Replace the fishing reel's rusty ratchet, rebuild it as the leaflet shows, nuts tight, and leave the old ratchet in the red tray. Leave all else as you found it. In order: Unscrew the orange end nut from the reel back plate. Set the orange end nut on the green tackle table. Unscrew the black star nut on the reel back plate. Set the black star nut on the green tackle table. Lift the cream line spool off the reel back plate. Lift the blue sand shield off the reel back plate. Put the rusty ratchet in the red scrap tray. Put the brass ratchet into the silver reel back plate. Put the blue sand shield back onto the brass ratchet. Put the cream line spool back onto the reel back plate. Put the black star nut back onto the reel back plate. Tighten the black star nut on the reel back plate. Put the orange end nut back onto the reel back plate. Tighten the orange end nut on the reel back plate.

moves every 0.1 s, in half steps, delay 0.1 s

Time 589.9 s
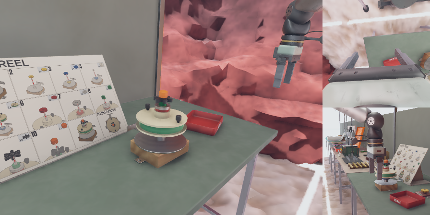C519 R605535425500600500431500427110e609446340

hold
R495494497500506500500
R483484493500512500460
R464476486500526500460
R445476479500544500461
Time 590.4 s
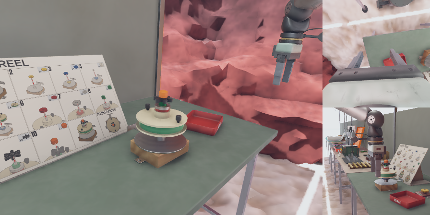C519 R601532424500600500424500435070e607444338

R427484471500558500500
R415492467500568500500
R409498466500574500500
R409500466500576500500
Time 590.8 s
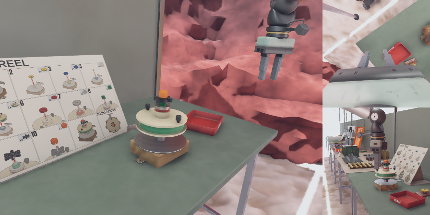C519 R583529417500600500402500480040e599442333

R407500465500574500500
R407500465499574502500
R409500466499576502500
R408500463500576500500
